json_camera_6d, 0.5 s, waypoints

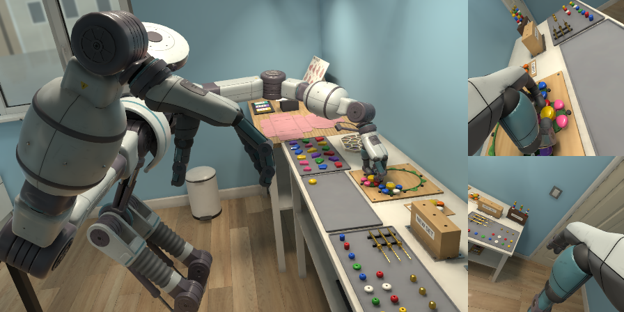R -22 29 597, 14 92 37, 98 -7 -19, 119, tips 21 -14 152, 30 130 154, 6 130 155. L 522 82 1396, 14 91 38, -26 -34 90, 13, tips 25 -34 134, 26 -79 135, 9 -56 79. Camera 1546, -13 -92 -37
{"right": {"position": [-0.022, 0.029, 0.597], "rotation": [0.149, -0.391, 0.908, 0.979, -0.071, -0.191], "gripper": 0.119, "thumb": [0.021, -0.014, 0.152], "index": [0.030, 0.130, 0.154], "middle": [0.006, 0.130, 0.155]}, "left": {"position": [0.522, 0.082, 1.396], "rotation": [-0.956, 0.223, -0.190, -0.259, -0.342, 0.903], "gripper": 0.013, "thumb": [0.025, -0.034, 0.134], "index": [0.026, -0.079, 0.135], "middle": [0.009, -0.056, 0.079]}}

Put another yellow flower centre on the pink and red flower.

{"right": {"position": [-0.021, 0.029, 0.598], "rotation": [0.148, -0.391, 0.908, 0.979, -0.070, -0.190], "gripper": 0.119, "thumb": [0.021, -0.014, 0.152], "index": [0.030, 0.130, 0.154], "middle": [0.006, 0.130, 0.155]}, "left": {"position": [0.520, 0.086, 1.393], "rotation": [-0.837, -0.109, 0.536, 0.533, -0.387, 0.753], "gripper": 0.000, "thumb": [0.024, -0.043, 0.130], "index": [0.027, -0.071, 0.132], "middle": [0.009, -0.056, 0.079]}}
